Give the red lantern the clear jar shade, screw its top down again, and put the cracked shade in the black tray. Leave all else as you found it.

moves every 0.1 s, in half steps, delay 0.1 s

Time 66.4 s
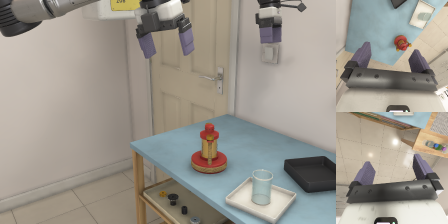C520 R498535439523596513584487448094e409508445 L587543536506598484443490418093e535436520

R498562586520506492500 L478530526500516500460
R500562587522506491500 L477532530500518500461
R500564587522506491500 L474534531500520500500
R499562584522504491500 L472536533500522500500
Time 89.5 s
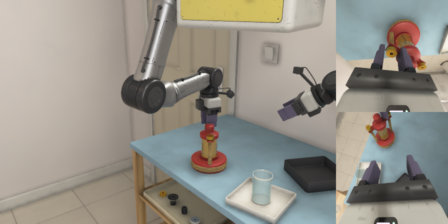C520 R591594501430558542551500586066e651555406 L534617534500600500532500405035e479567474

L500500500500520500500
L500500500500564500500e448492554
L499500502500600500500
L497500501500616500500e420478604
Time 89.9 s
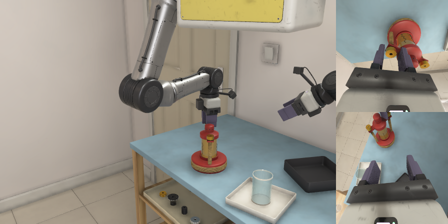C520 R591594501430558542551500586066e651555406 L534617534500600500514500401035e475567478

L500500500500618500500
L500500500500616500500
L502500501498616499500e453468611
L500500500498616499500
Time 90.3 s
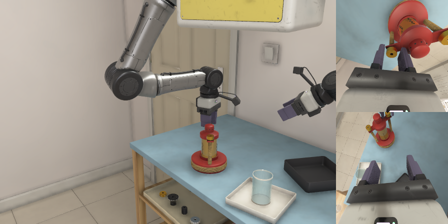C520 R591594501430558542551500586066e651555406 L534617534499600501437500423035e461562499

L499500502498616499500
L500500500498616499500
L502500501500616500500
L500500500501616498500
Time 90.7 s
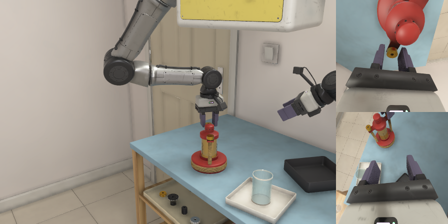C520 R591594501430558542551500586066e651555406 L534617534500600500400500495035e455555521

L500500500498616499500
L500500500498616499500
L501500503500616500500
L500500500500616500500
